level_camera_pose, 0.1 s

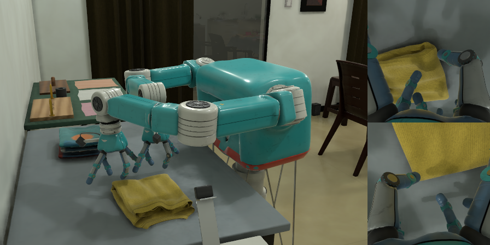R -79 473 1060, 6 100 -5, -79 8 61, 38, tips 0 -26 123, 96 0 108, 0 26 123, -92 0 112. L -197 477 997, 6 100 -5, -79 8 61, 39, tips 0 26 123, 96 0 109, 0 -26 123, -92 0 112. Base. Camera 539, 0 31 95, 100 0 0
R480618515506600495421508561038t500500500i500500500m500500500r500500500 L451619499506600495421508561039t500500500i500500500m500500500r500500500 B500500500

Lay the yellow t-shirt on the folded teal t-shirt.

R480619515506600495421508561038i500500501r496500497 Li501500499m500499500r497500497
